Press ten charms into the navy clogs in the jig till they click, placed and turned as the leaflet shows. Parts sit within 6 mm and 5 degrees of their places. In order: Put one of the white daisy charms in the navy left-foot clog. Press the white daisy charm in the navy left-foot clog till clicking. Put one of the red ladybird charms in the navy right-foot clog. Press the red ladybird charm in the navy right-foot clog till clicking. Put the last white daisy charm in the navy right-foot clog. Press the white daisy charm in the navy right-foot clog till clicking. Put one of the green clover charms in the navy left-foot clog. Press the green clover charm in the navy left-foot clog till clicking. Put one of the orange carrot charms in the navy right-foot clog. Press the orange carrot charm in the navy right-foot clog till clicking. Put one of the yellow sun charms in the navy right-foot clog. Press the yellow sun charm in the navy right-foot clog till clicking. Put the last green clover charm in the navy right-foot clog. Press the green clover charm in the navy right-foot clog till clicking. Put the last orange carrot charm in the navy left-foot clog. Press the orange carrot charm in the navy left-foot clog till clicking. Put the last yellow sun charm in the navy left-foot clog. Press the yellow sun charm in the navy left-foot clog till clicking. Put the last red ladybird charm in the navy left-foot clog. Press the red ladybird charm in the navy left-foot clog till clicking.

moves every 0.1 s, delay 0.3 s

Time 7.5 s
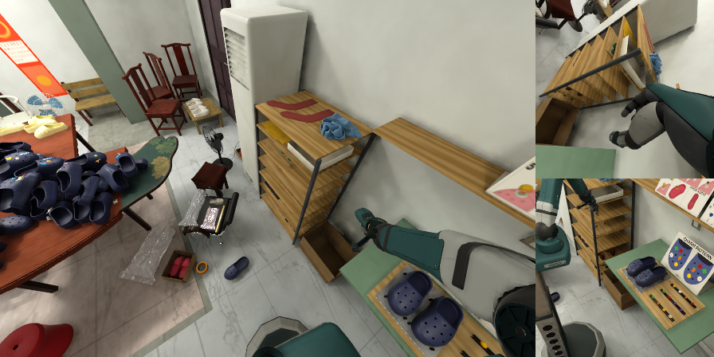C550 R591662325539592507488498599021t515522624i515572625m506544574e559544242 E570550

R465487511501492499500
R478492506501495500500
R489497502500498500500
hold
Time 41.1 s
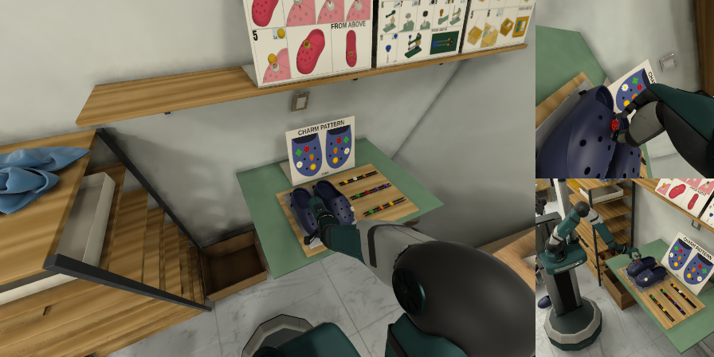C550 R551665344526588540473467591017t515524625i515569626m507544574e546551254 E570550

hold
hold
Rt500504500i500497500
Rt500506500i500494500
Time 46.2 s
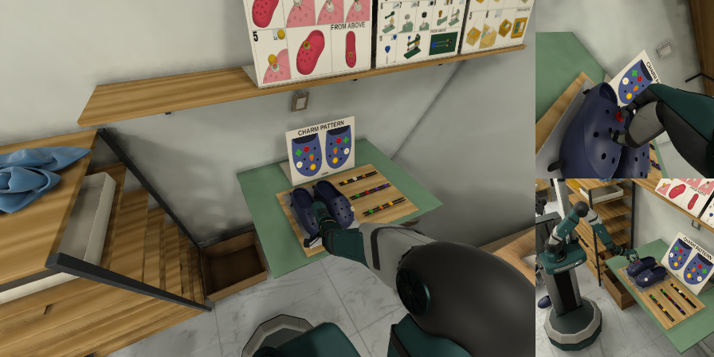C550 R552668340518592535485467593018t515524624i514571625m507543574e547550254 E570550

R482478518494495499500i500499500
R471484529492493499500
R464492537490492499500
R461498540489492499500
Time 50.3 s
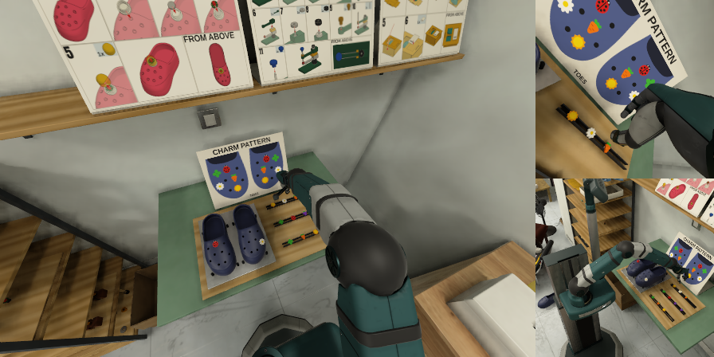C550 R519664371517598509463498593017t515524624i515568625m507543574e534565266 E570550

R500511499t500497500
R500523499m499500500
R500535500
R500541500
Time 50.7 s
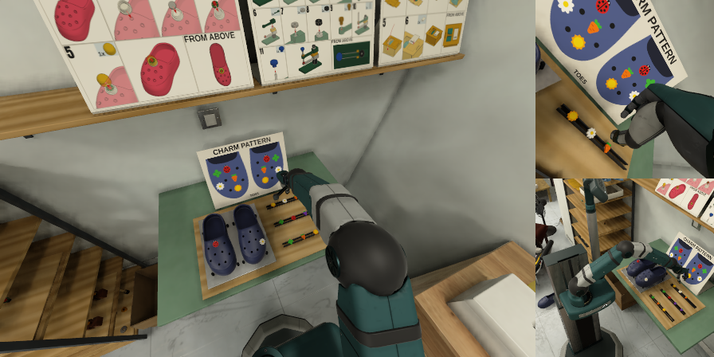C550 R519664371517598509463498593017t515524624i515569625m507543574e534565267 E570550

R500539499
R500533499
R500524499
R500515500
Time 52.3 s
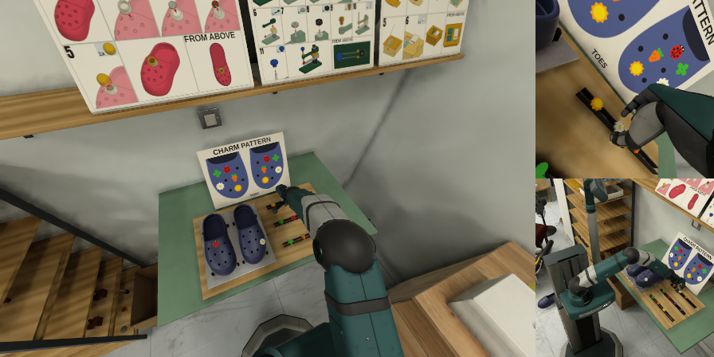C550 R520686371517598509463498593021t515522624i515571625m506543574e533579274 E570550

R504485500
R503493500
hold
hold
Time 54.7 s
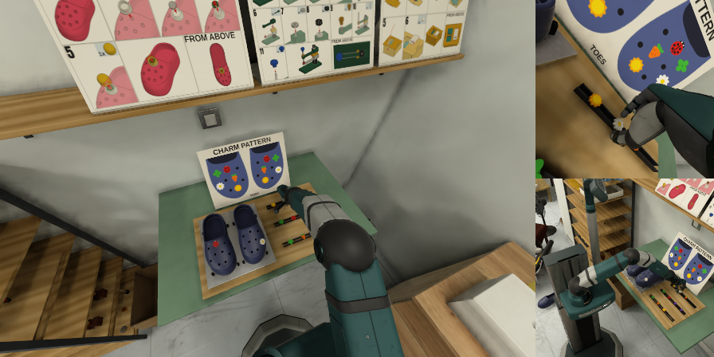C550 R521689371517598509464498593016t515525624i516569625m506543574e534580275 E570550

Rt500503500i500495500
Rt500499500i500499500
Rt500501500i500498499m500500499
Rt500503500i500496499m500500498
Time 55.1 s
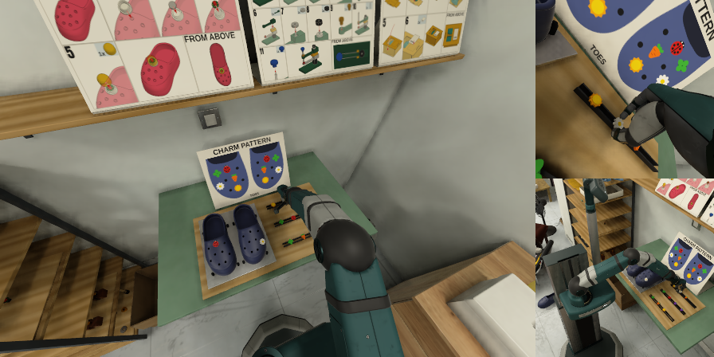C550 R521689371517598509464498593011t515528624i515565626m506543574e534580275 E570550

R500499500i500497499
R500496500t500504499m500500498
R500491500
R500486499t500503499
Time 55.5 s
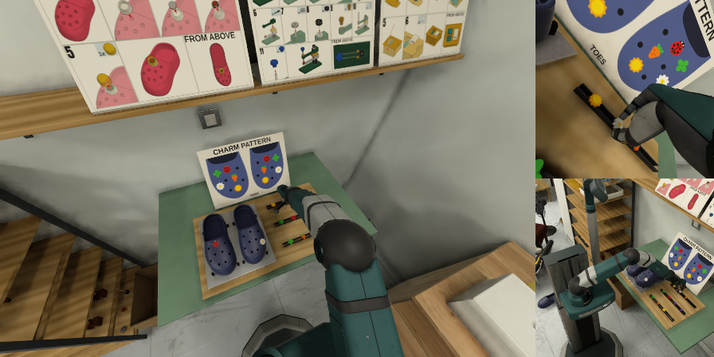C550 R521689371517598509464498593011t515528624i515564625m506543573e534580275 E570550

R503482495501499499500m500500499
R508479487504499498500
R515477476508498497500
R521477466512496495500
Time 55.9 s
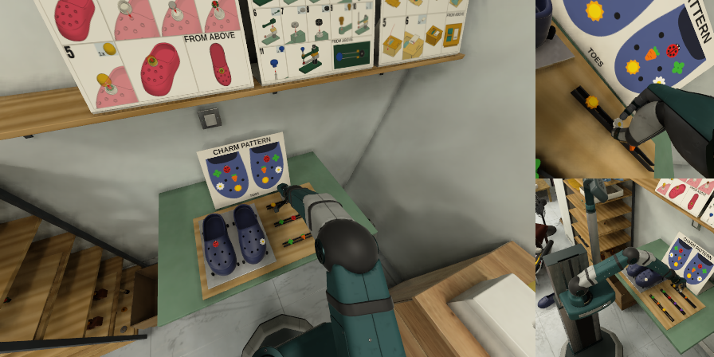C550 R521686371517598509464498593010t515528624i515564625m506543571e534577274 E570550

R525479460515496494500
R527481457516497493500
R528484457516497492500
R528486458515498491500
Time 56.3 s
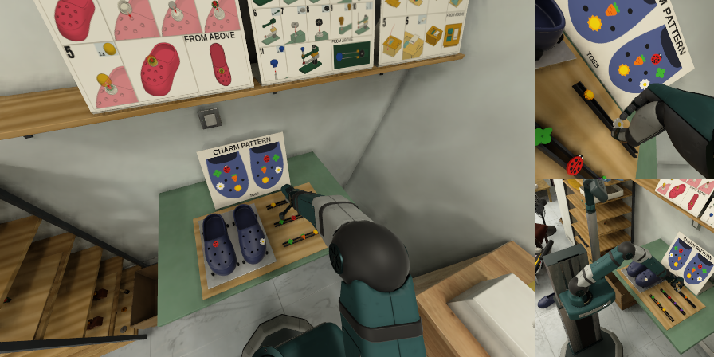C550 R527676363521595521460489591010t515528624i515564625m506543571e537564266 E570550

R528487458515499490500
R528488459515500490500
R525491464512501491500
R521495472508502494500
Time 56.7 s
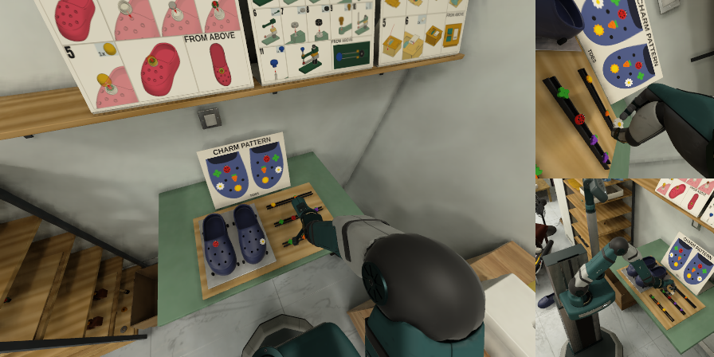C550 R538668345530585544454473585010t515528624i515564625m506543571e541553256 E570550

R514497482504502497500
R507499492
hold
hold
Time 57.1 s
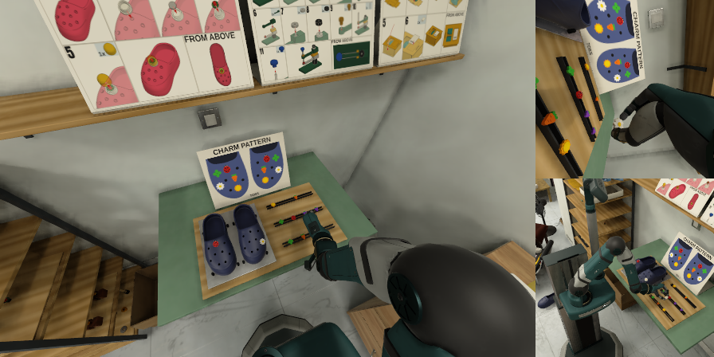C550 R548664331539572557451464579010t515528624i515564625m506543571e544549253 E570550

hold
R501500500
hold
R501500500
hold
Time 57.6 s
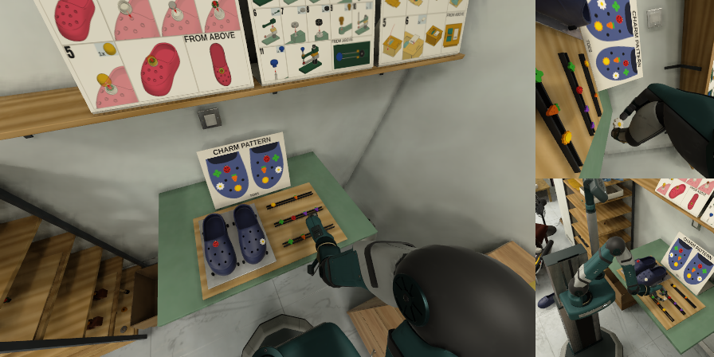C550 R550663329541571558452463579010t515528624i515564625m506543571e545549252 E570550

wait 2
B498500500
B492500500
B483500500
B473500500
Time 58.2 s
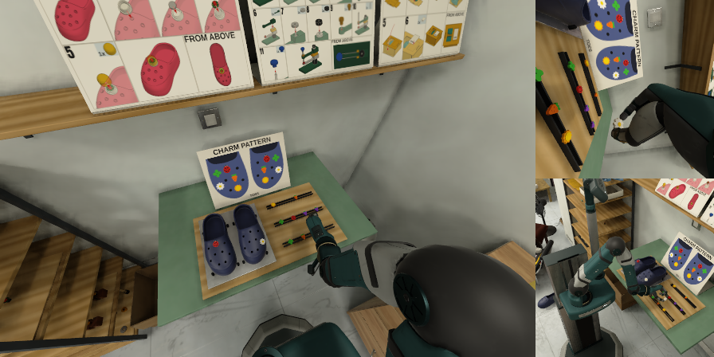C550 R550663329541571558452463579010t515528624i515564625m506543571e545549252 E570550

B464500500
B457500500
B450500500
B443500500
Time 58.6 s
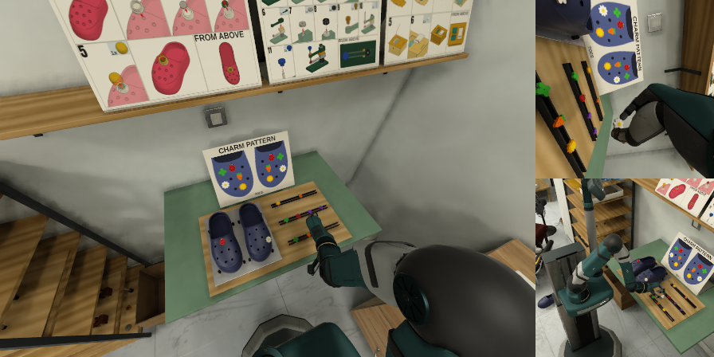C550 R550663329541571558452463579010t515528624i515564625m506543571e547549253 E570550

B438500500
B434500500
B431500500
B429500500
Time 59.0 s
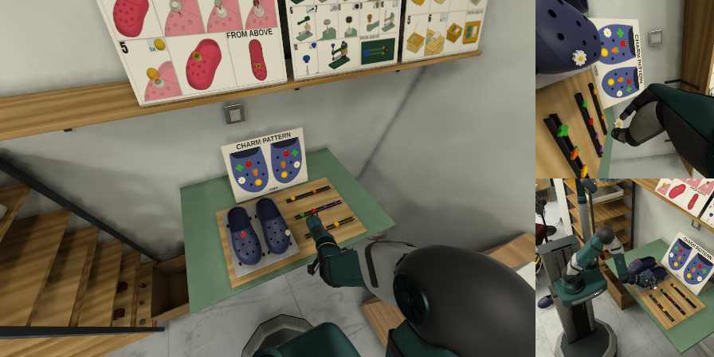C550 R550663329541571558452463579010t515528624i515564625m506543571e548549253 E570550

B429500501
B430500501
B432500500
B436500500
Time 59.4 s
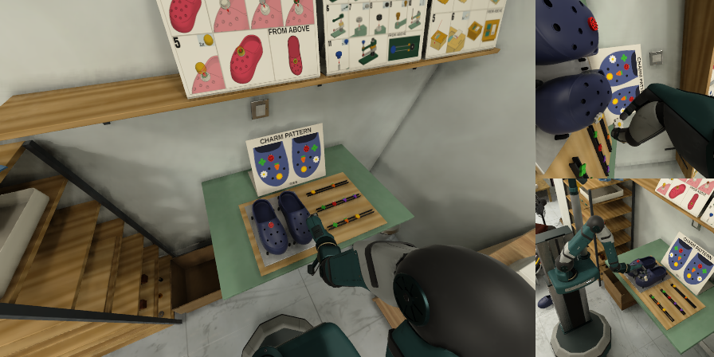C550 R551663329541571558452463579010t515528624i515564625m506543571e549549253 E570550

B441500500
B446500500
B452500500
B460500500
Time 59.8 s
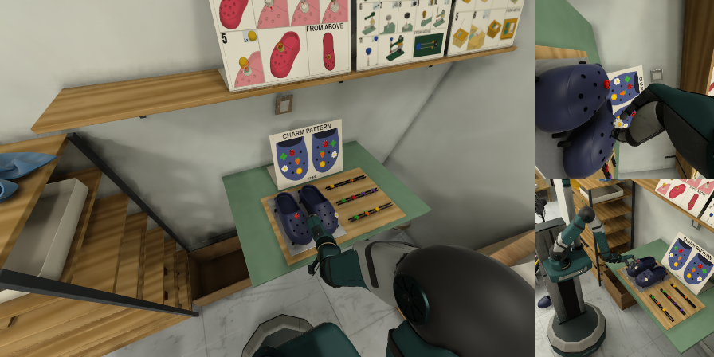C550 R551663329541571558452463579010t515528624i515564625m506543571e549549253 E570550

B469500500
B477500500
B486500500
hold
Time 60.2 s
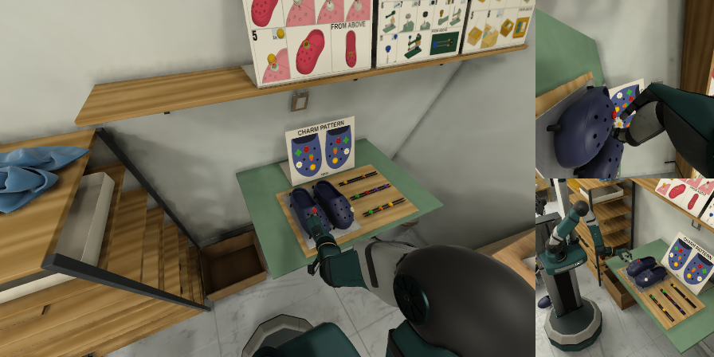C550 R551663329541571558452463579010t515528624i515564625m506543571e547549253 E570550

hold
hold
hold
R499510501500500499500
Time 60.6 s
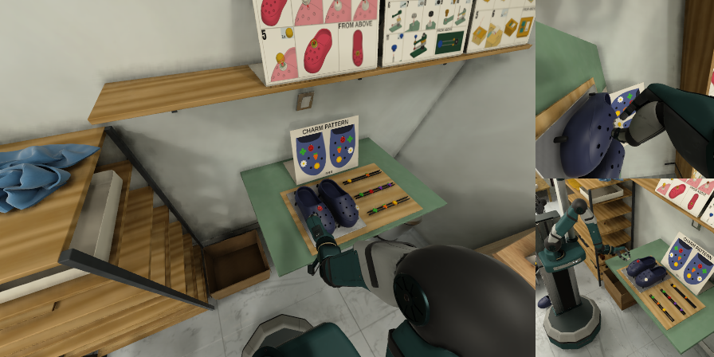C550 R551663329541571558452463579010t515528624i515564625m506543571e546549252 E570550

R500519504500499499500
R500518505
R500511504
R501505502501500499500
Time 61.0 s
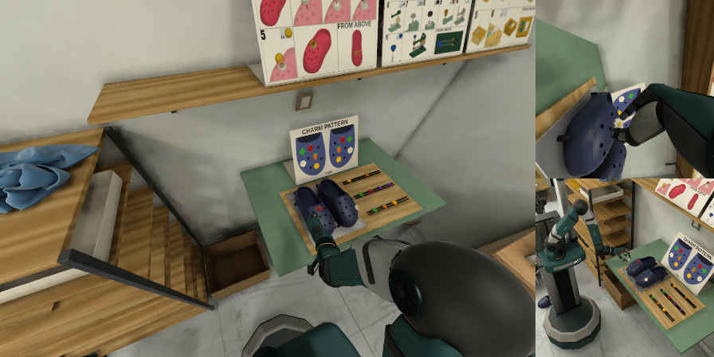C550 R551666329541571558451464579010t515528624i515564625m506543571e545550254 E570550

R501503501
hold
R500500500
hold
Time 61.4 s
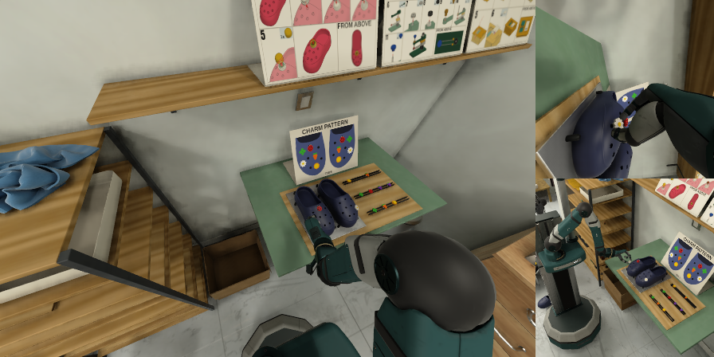C550 R551671331542570558451464579010t515528624i515564625m506543571e545555259 E570550

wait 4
R499500499
hold
hold
hold
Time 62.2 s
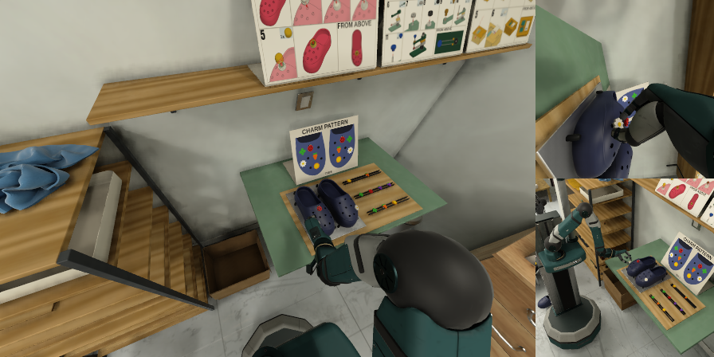C550 R551671331542570558450464579010t515528624i515564625m506543571e546556259 E570550

R500501502500500499500
R501503503
R501504503500500499500
R501504502
R501504502501500499500
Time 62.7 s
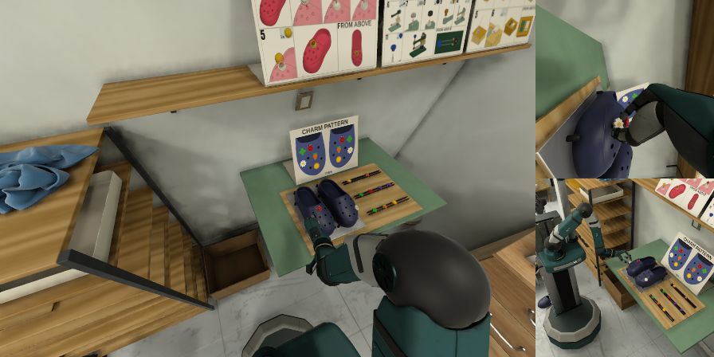C550 R551671331542570558450464579010t515528624i515564625m506543571e545556259 E570550

R501504503
hold
hold
hold
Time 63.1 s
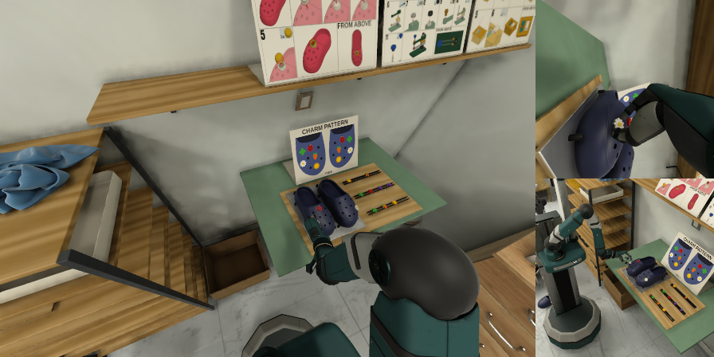C550 R551673332543569559449464578011t515528624i515563625m506543571e546558261 E570550

Ri500498500
Rt500501500i500499500
Rt500499500i500501500
Rt500497500i500503500
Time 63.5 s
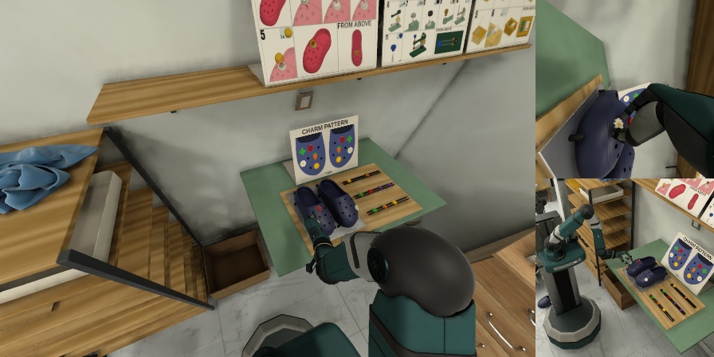C550 R551673333543569559449464578011t515528624i515563625m506543571e546558262 E570550

Rt500497500i500503500
Ri500503500
Ri500502500m500500502
Ri500502500
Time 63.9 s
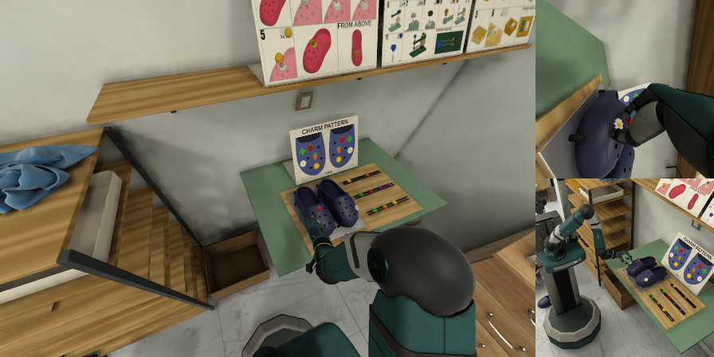C550 R551673332543569559449464578013t515526624i515565625m506543571e546558262 E570550

Rm500500502
R500498499m500500502
R499496498
R498494496
R498493495
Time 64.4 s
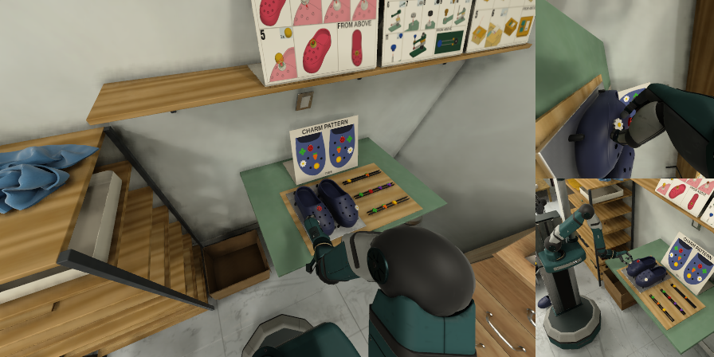C550 R551673332543569559449464578016t515525624i515568625m506543573e546558262 E570550

R499495497500500500500
hold
hold
R505503491500501499500
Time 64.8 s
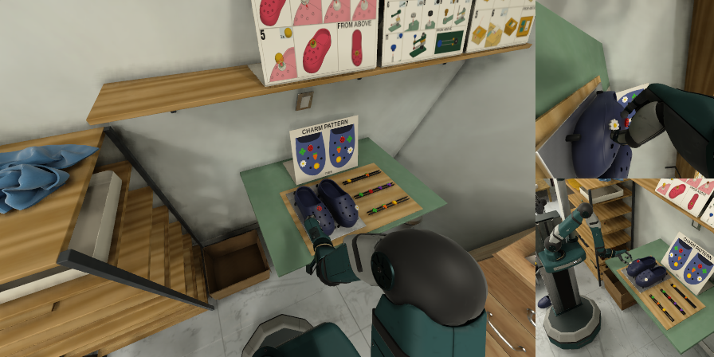C550 R551671331542569559449464578016t515525624i515569625m506543574e545556260 E570550

R509506484
R508506488500501499500
R504504496
R502502500
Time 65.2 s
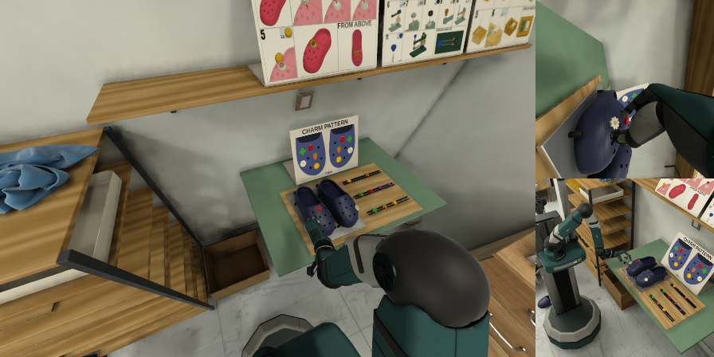C550 R552672328543568559449464579016t515525624i515569625m506543574e546556260 E570550

R502503502500500500500
R502508503
R503513503500501500500
R502512502
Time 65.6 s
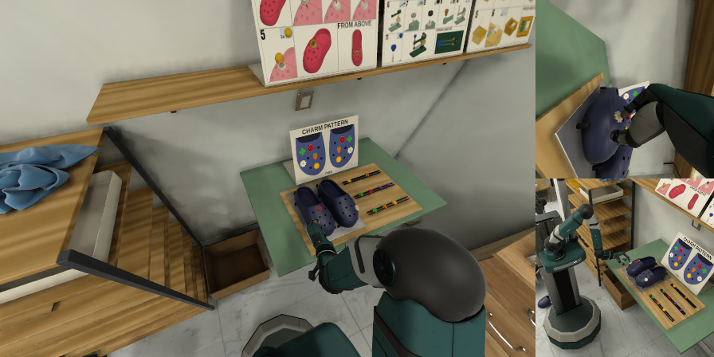C550 R553673327544568558450465579016t515525624i515569625m506543574e547557261 E570550

R502508502
R500498500
R499488499497499500500i501497500
R504479501495500500500
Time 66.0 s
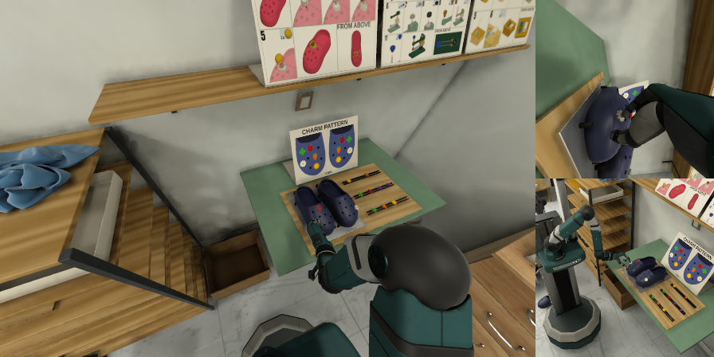C550 R554675328544567560450463578018t515525624i514571625m506543574e547560264 E570550

R511478503492502500500i500499500
R520482510489504500500
R527486515487505501500
R530488516486506501500
